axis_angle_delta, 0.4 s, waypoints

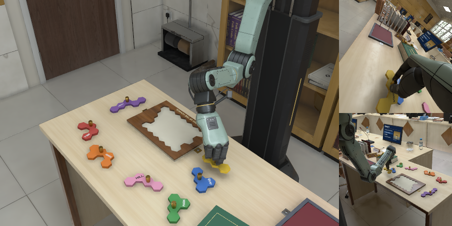R 573 274 65, 0 1 -100, 42 91 1, 1, tips 19 42 148, 22 72 150, 8 53 77, -14 51 69. Camera 1252 882 940, -49 -62 -60, -78 63 -1

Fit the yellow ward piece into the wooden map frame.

position: -1.0 -11.6 -0.1; rotation: -0.03 -0.01 -1.00 2.0; gripper: 0.0; thumb: 0.2 1.2 -0.4; index: 0.2 -1.1 -0.4; middle: 0.0 0.1 -0.1; ring: 0.0 0.1 -0.2
